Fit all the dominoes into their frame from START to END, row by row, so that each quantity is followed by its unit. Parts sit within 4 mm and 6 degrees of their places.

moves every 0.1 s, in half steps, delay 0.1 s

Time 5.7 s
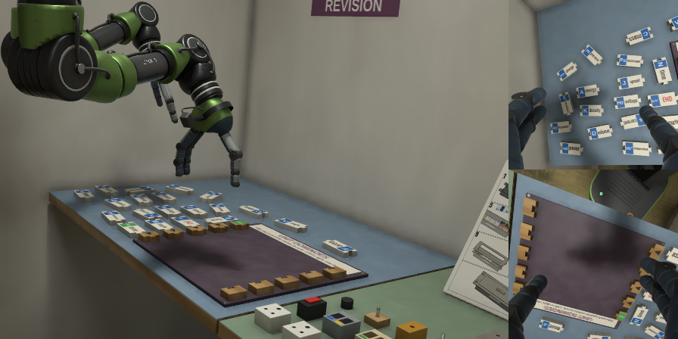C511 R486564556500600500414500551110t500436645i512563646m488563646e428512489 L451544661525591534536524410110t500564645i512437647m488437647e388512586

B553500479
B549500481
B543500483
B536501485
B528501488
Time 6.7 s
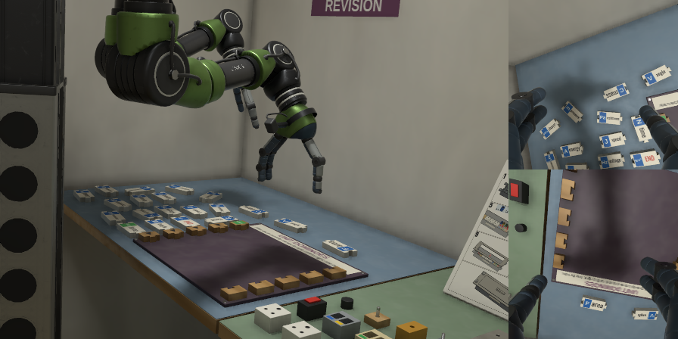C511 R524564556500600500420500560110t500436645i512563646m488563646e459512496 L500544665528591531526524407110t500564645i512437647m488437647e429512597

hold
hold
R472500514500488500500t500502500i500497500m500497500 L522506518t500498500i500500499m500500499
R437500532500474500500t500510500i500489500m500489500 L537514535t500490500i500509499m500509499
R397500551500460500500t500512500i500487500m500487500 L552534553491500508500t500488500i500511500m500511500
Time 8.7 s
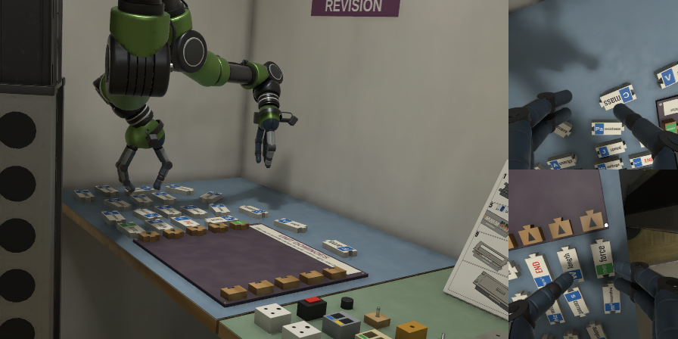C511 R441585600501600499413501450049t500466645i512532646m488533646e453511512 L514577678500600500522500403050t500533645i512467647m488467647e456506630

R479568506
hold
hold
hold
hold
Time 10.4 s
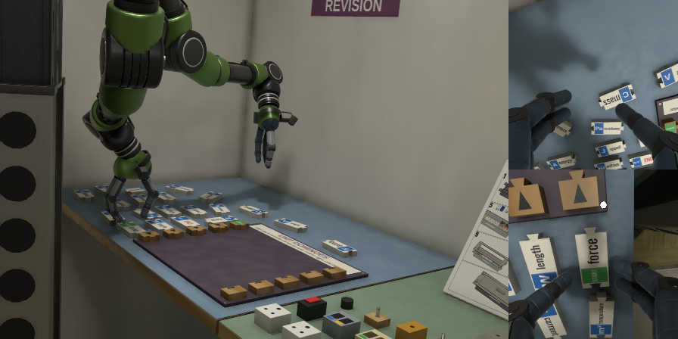C511 R435603603500600500418500443047t500468645i512532647m488532647e449508520 L513577678500600500522500403052t500535646i512466647m488466647e455506629

R497532497t500515496i500488497m500488497
R499516497t500504500i500495500m500495500
Rt500498501i500501501m500501501
R499498497t500507499i500495500m500495500
R503474497t500518495i500487497m500487497
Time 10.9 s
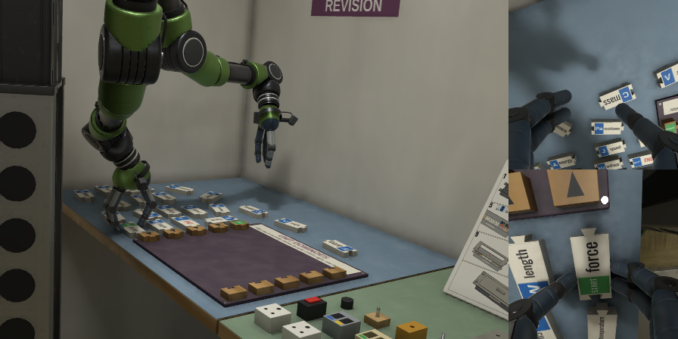C511 R435608603500600500418500443039t500472645i512528646m488528646e447507524 L513577678500600500522500403052t500535646i512466647m488466647e455506629

R513446500t500523491i500482495m500482495
R551432504t500519493i500484495m500484495
R594434509t500518494
R629454512t500516495i500485496m500485496
R646474516500498500500t500515495
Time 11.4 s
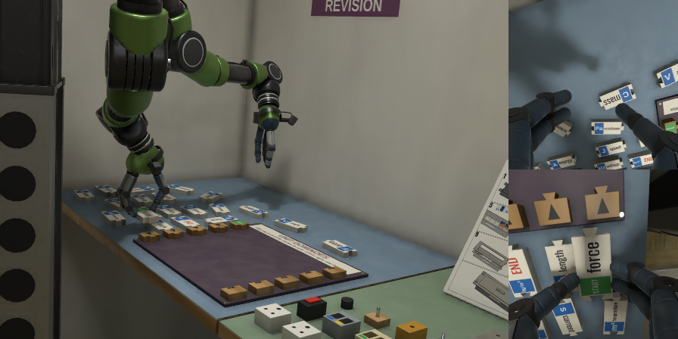C511 R445597604500600500418500443034t500476644i512527646m488527646e451509518 L513577678500600500522500403052t500535646i512466647m488466647e455506629

R653490516t500514496i500486497m500486497
R657496515t500513496i500487497m500487497
R655498514
R657498515
R656502517503498499500t500512497i500488497m500488497
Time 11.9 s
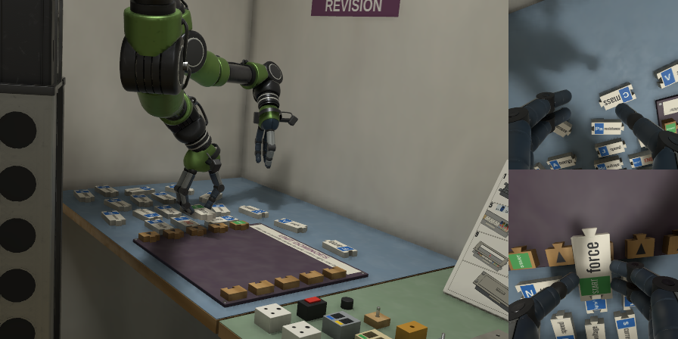C511 R478595608499600499418499443035t500475644i512527646m488527646e459510517 L514577678500600500522500403052t500535646i512466647m488466647e455506629

R651508515
R620526512
R584538508i500489497m500489497
R545534504
Rt500512497
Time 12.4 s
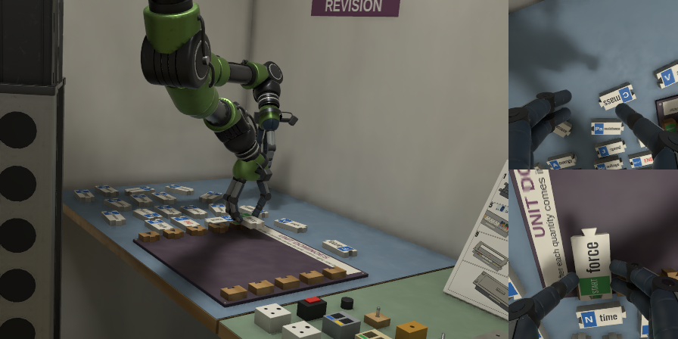C511 R505600611499600500419499442035t500475645i512527646m488527646e467507525 L514577678500600500522500403052t500535646i512466647m488466647e455506629

Rm500490498
Ri500490498
hold
hold
R501500498
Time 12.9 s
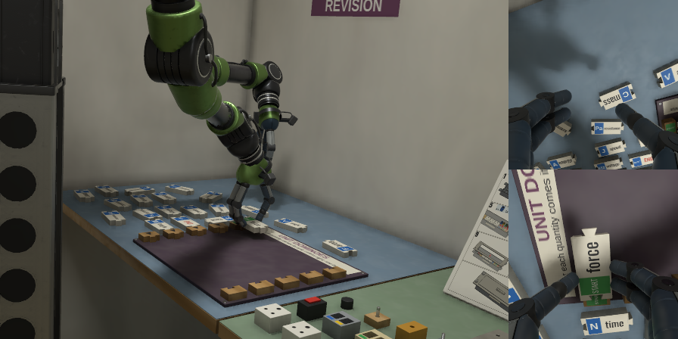C511 R506601611499600500419500442035t500475645i512527647m488527647e468506527 L513577678500600500522500403052t500535646i512466647m488466647e455506629

R501502496t500510497m500490498
R501504496i500491498m500491498
R499506496
R499512497
R497516497t500507498i500493498m500493498
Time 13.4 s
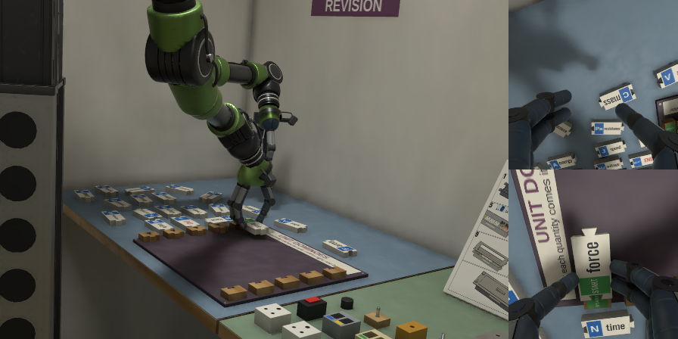C511 R506603611499600500419500442035t500475645i512527647m488527647e469506528 L514577678500600500522500403052t500535646i512466647m488466647e455506629

R498516499t500502500i500498500m500498500
R499514497t500499500i500501500m500501500
R499510497t500498500i500502500m500502500
Ri500502500m500502500
hold
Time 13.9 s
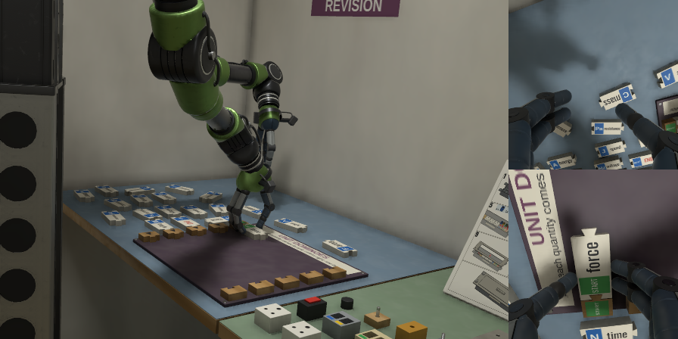C511 R506606611499600500419500442039t500472645i512529647m488529647e469505530 L514577678500600500522500403052t500535646i512466647m488466647e455506629

hold
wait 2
R499476497 L490498484509522492500
R499452496t500496500i500503500m500503500 L483498469520546483500
R502420486500504500500t500494500i500505500m500505500 L472500451537572476500
R509400465500508500500 L465498438549588472500
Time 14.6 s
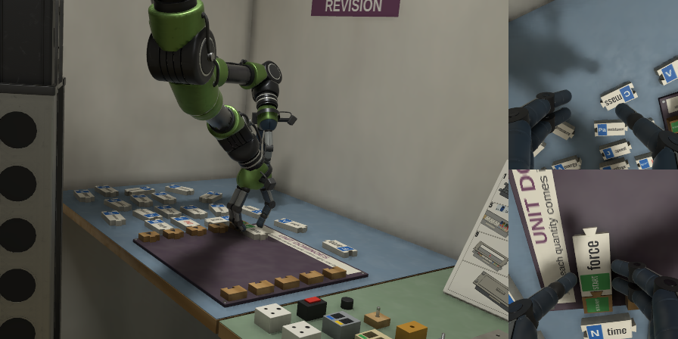C511 R506603611499600500419500442041t500471645i512530647m488530647e469506528 L513577676504600504512504401052t500535646i512466647m488466647e453507626

R520394431500518500500t500496501 L461498431549602480500
R534402395500528500500m500501500 L460496428542612495500
R545424367499538502500 L460498428535616509500
R552444353497544501500 L461500426532618519500
R555464343497546501500 L461500426531620522500
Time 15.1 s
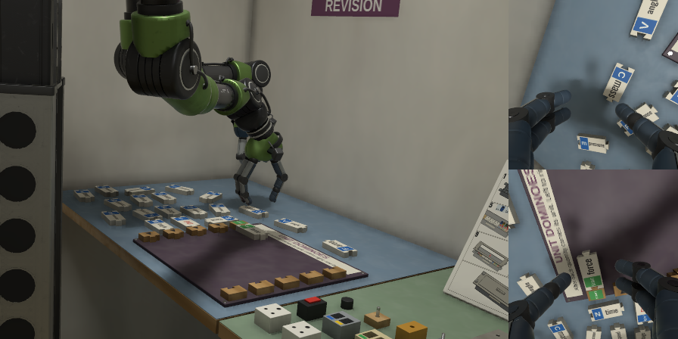C511 R511583596499600501411500455052t500465646i512534647m488534647e464511509 L506577663527594523445535424052t500535646i512466647m488466647e437512606

R556476339498548499500 L461498426527620526500
R555484337498548499500 L459500426525620527500
R555492337498548499500 L460504428520618530500
R555496337498548499500 L460514428514618534500
R557500338496548499500 L463528431506616540500
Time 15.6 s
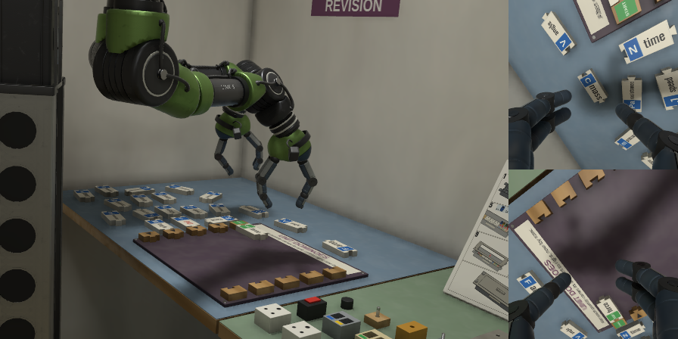C511 R524577563499600501401499487052t500465646i512534647m488534647e455512491 L498577648528595517404528503052t500535646i512466647m488466647e423511597

R557500338497548497500 L468554437498612546500
R557502338497548497500 L472578445491602548500
R557502338498548499500 L479592460491576539500
R557502338498548499500 L485590474495548523500
R557502336498548499500 L492564487
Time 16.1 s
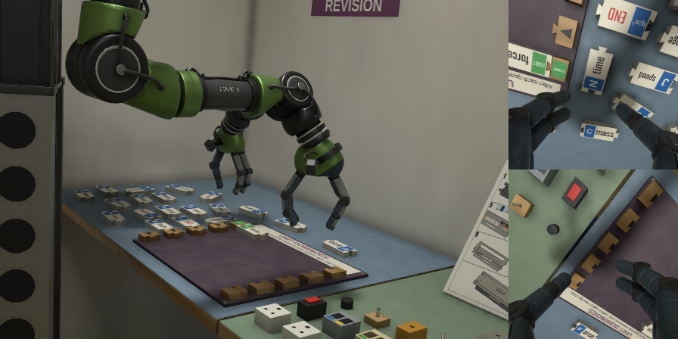C511 R536577529499600501402499522052t500465646i512534647m488534647e446511488 L491590635504600501430502572052t500535646i512466647m488466647e420511599

R556500339496548499500
R549500356496542499500
R538500382496536499500
R525500424 L498500499
R511500459
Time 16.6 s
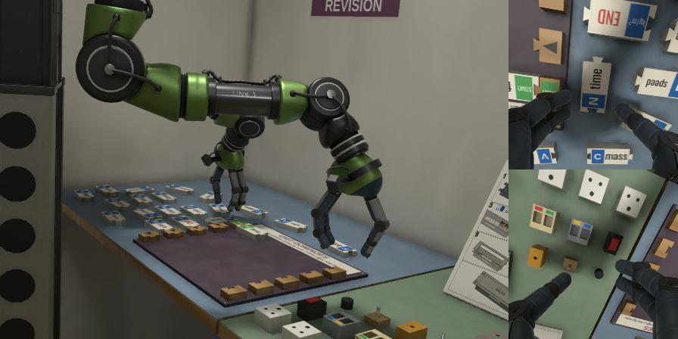C511 R547577498499600501414499552052t500465646i512534647m488534647e447512494 L490598633500600500438500578052t500535646i512466647m488466647e422511600

hold
R499500496498502499500
hold
hold
hold
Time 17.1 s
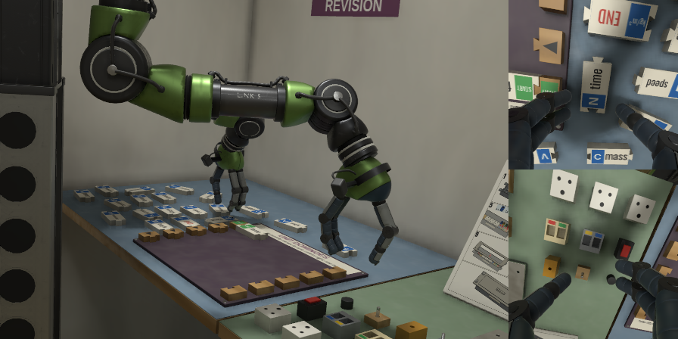C511 R548577493499600500417499556052t500465646i512534647m488534647e449512494 L490598633500600500438500578052t500535646i512466647m488466647e422511600

hold
hold
hold
L497500501
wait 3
L498524499t500499500
L496546499t500495499i500504499m500504499
L496556499t500496500i500504500m500503500
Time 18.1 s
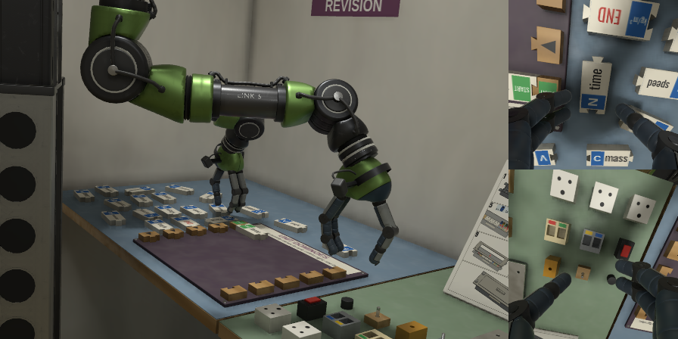C511 R549577493499600500417500556052t500465646i512534647m488534647e449512494 L490600633500600500437500578051t500535646i512466647m488466647e423512600

L496548499t500494499i500505500m500505500
L498532499t500486496i500511498m500511498
Lt500495500i500505500m500505500
Lt500500501i500501500m500501500
L499496497t500492499i500507499m500507499
